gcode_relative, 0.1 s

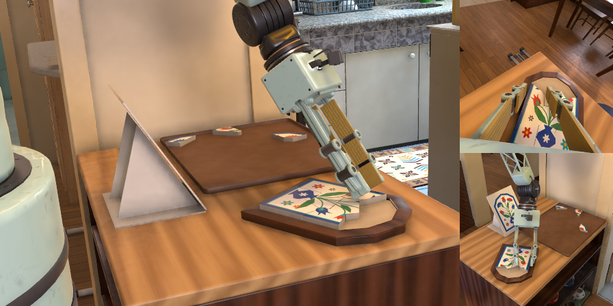R 649 437 55, 32 -47 -82, -75 -66 8, 56. Camera 151 -516 439, 26 92 -29, 95 -29 -7

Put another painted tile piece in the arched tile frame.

G91 G1 X-0.9 Y9.1 Z6.1 A0.5 B-0.2 C0.0 S55.8
